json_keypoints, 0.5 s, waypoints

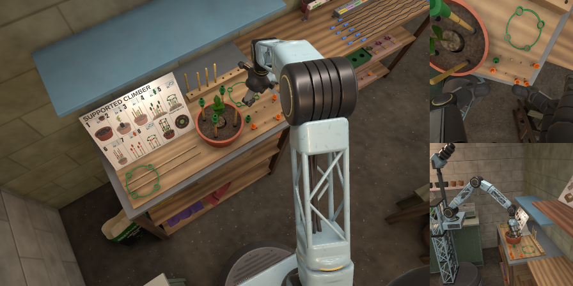R 763 -251 1066, 3 -3 -100, 36 -93 4, 40, tips 0 -33 158, 30 124 157, 0 30 161, -30 122 159. Base. Camera 209 182 2051, 40 -16 -90, -44 -90 -3
{"arm": {"points": [760.0, -247.3, 1185.7, 752.8, -223.6, 1064.6, 774.1, -279.1, 1067.1], "thumb": [0.0, -32.6, 157.8], "index": [30.3, 124.4, 157.0], "middle": [0.0, 30.3, 160.6], "ring": [-30.3, 122.1, 159.3]}, "base": [0.0, 0.0, 0.000]}

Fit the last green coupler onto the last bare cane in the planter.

{"arm": {"points": [772.3, -243.7, 1080.2, 750.0, -225.9, 959.9, 797.7, -262.0, 960.5], "thumb": [0.0, -32.4, 157.9], "index": [30.3, 124.0, 157.4], "middle": [0.0, 30.0, 160.5], "ring": [-30.3, 125.4, 156.1]}, "base": [-0.2, 0.0, 0.000]}
